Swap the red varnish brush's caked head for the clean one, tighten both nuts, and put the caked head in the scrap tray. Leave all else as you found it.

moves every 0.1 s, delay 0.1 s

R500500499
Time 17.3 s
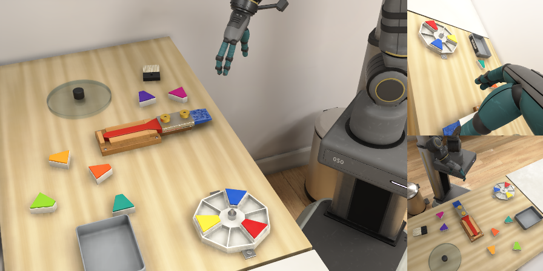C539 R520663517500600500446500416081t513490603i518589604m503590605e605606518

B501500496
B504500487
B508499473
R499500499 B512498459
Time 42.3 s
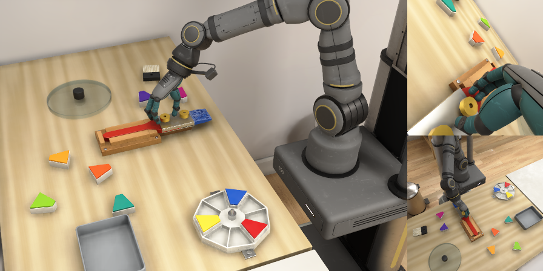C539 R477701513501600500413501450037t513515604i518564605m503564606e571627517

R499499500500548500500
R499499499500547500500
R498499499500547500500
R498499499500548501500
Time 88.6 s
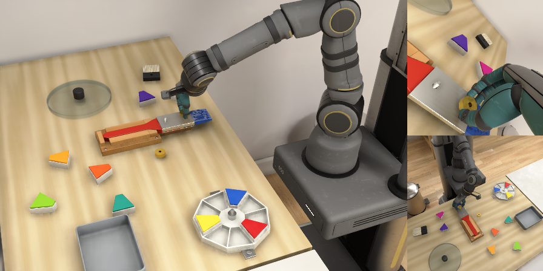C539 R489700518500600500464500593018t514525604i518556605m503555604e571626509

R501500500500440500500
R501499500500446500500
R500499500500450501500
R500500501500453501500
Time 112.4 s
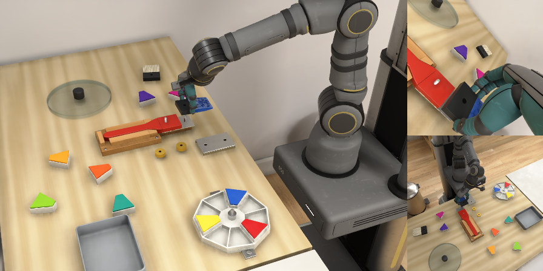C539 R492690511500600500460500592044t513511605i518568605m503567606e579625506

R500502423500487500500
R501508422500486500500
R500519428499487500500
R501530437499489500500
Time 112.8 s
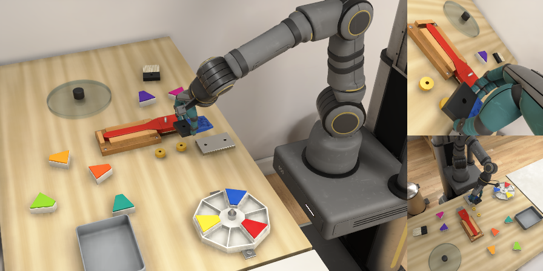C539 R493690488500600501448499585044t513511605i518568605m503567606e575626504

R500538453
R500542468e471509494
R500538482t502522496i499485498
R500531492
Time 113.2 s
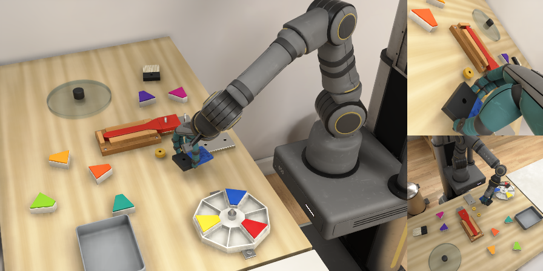C539 R493699472500600500441500580044t513511605i518567605m503567606e567628501

R500521497
R500512500t501517497i499489498m501493498
R500506501500499500500t500506500i500496500m500498500
Rt500499500i500501500m500501500
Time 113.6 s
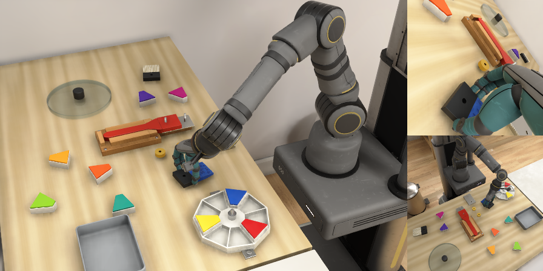C539 R493708469500600500440500580044t514510605i518568605m503567606e562630500

R500501501500498500500t500499500i500502500m500502500
R499500500t500499500i500502500m500502500
Rt500498500i500502500m500503500
Rt500495500i500505500m500506500
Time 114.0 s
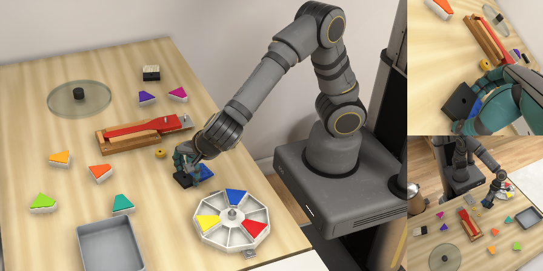C539 R493709469500600500439500579048t513508605i518569605m503569606e562630500

Rt500492500i500508500m500509500
hold
Rt499496500
hold
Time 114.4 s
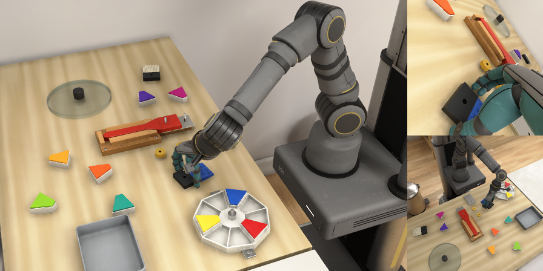C539 R493709469500600500439500579063t513501605i518577605m503577606e562630500

R500498501
R500490501
R500479501
R499463502500498500500
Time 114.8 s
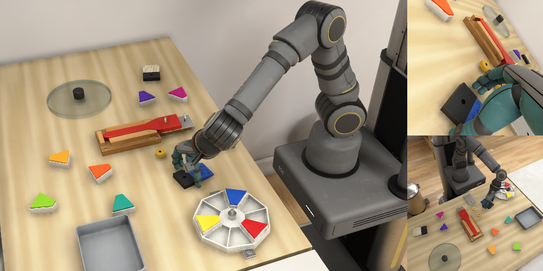C539 R493709469500600500439500579066t513500605i518578605m503578606e562629500

R498453506500496500500
R494451522500492499500
R489458541500487499500
R484472559499483500500
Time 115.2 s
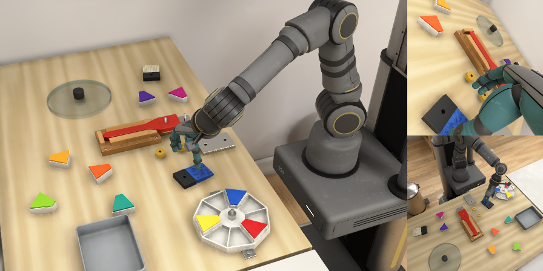C539 R493696471500600500436500577066t513500605i518578605m503578606e568627502

R481485570499480500500
R479494575499479500500
R479498577499478500500
R479499578499478501500
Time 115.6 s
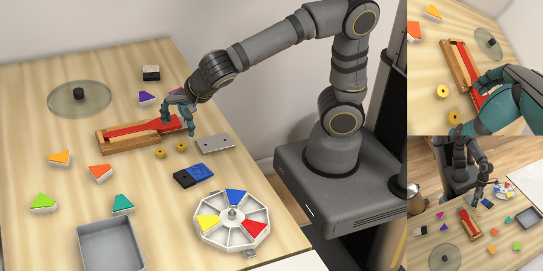C539 R487690489501600498423502563066t513500605i518578605m503578606e580625505

R479500579499478501500
R479500579500478501500
R479500579500478501500
R479500578500478501500
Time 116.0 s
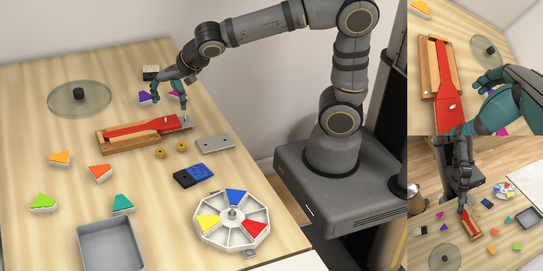C539 R479690516501600497409502541066t513500605i518578605m503578606e581625507

R478499578500478502500
R478499578500478502500
R478500578500478502500
R478500578499478501500
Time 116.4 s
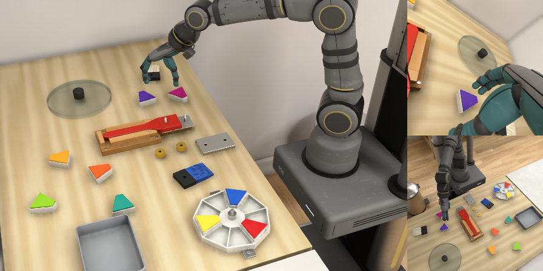C539 R472689540501600496402502519066t513500605i518578605m503578606e572626513

R479502577499478501500e457525548
R480505573499480501500
R482509568499482502500
R485515557500487502500
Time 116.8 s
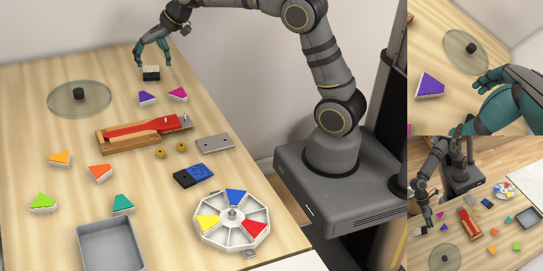C539 R465690563502600495400502497066t513500605i518578605m503578606e558633525

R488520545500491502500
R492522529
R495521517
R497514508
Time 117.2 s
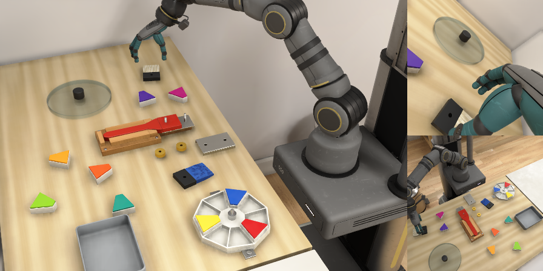C539 R461696577501600495401500487066t513500605i518578605m503578606e549644538

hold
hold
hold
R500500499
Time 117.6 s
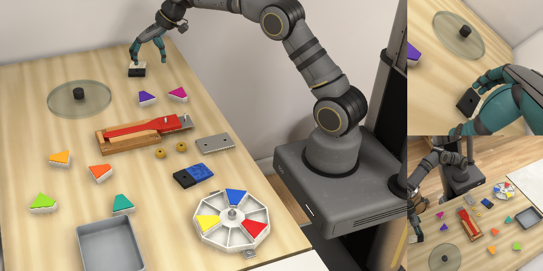C539 R461699578500600495401500487066t513500605i518578605m503578606e548646539

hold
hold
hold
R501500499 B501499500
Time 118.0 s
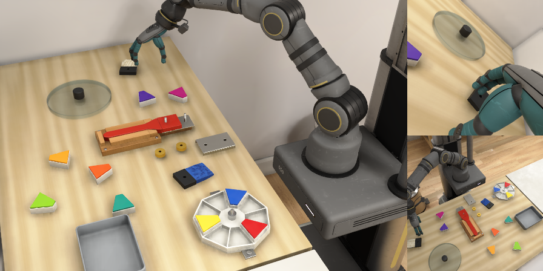C539 R461699578500600495401500487066t513500605i518578605m503578606e548645539

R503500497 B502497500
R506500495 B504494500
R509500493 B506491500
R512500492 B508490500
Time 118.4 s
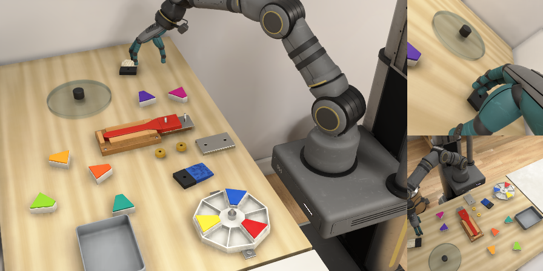C539 R461699578500600495401500487066t513500605i518578605m503578606e548644539

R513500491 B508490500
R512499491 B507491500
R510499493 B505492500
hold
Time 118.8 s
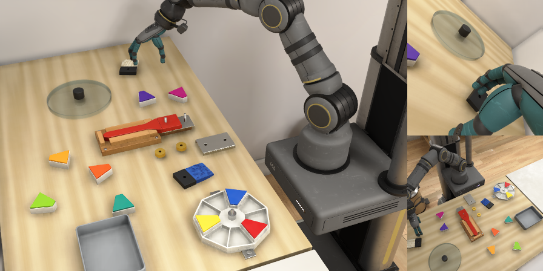C539 R460699578500600495401500487066t513500605i518578605m503578606e547641540

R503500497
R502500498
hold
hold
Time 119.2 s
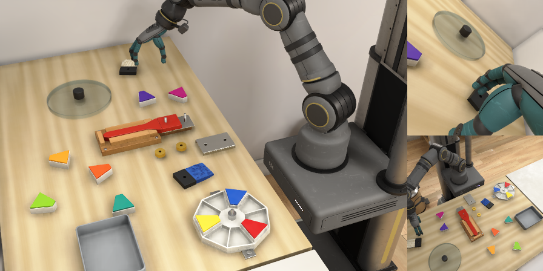C539 R461699578500600495401500487066t513500605i518578605m503578606e548639540

R499499500
R497492501
R492485503
R482483509500503500500
R472487514500505500500
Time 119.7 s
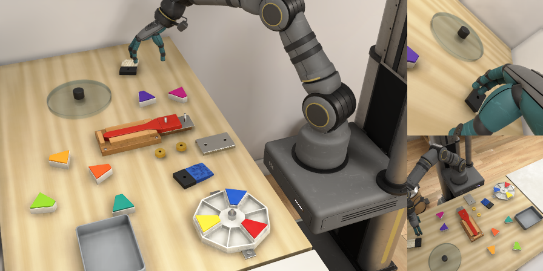C539 R460696578500600495401500487066t513500605i518578605m503578606e547640540

R467497516500507500500
R469507515500507500500
R477514510500506500500
R486516507
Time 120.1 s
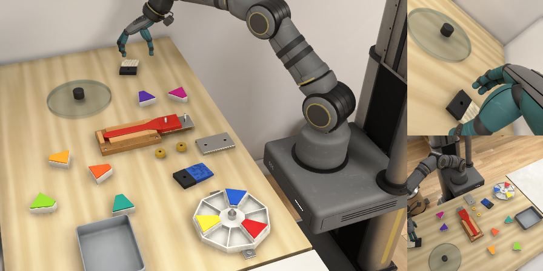C539 R451695583501600495400500494066t513500605i518578605m503578606e540647543

R493512503
R497507502501501500500
R499503500
hold
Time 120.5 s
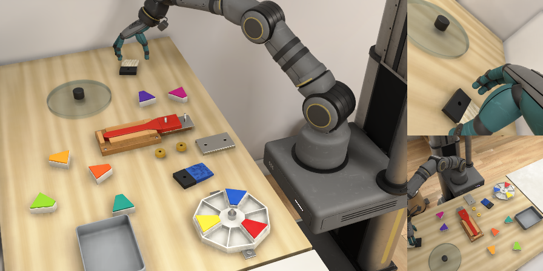C539 R448699584500600495400500496066t513500605i518578605m503578606e537650544

hold
hold
R495499502500501500500
R490499505500502500500
R487499506500503500500
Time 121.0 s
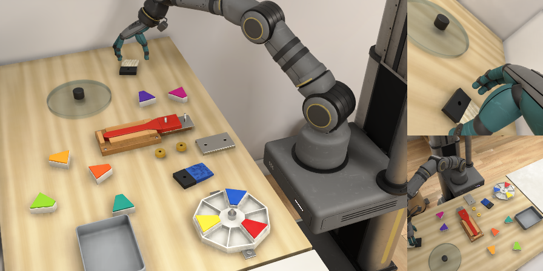C539 R448699584500600495400500497066t513500605i518578605m503578606e537651544

R487500506
hold
R495500502500501501500
R498500500
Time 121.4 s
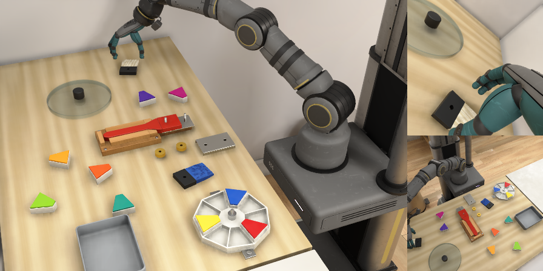C539 R444699586500600495400500499066t513500605i518578605m503578606e534656545

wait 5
R500499499
hold
hold
hold
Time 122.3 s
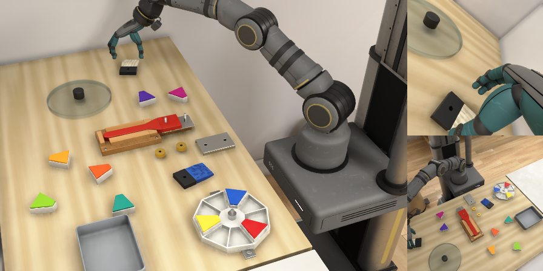C539 R444699586499600495400499500066t513500605i518578605m503578606e534656545

R500506500
R500514500500501499500
R500521500
R500524499
R500523499500501500500
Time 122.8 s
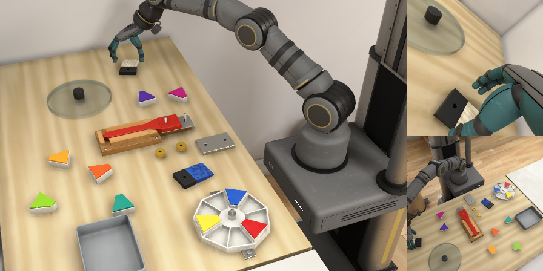C539 R444703586500600495400500500066t513500605i518578605m503578606e533656545

R500520499t500501500i500497500m500498500
R500514500t500507500i500491500m500492500
R500508500500499500500t500511500i500488500m500488500
Rt500510500i500488500m500488500
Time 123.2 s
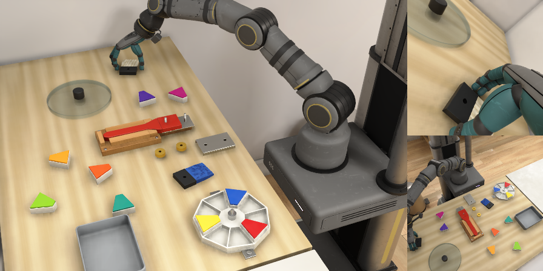C539 R444709586500600495400500501058t513503605i518573605m503574606e534656545

R500501500500498500500t500510500i500495500m500495500
Rt500497500i500501500m500497500
Rt500506499i500495499m501498499
R499500499t501515498i500489498m501495498
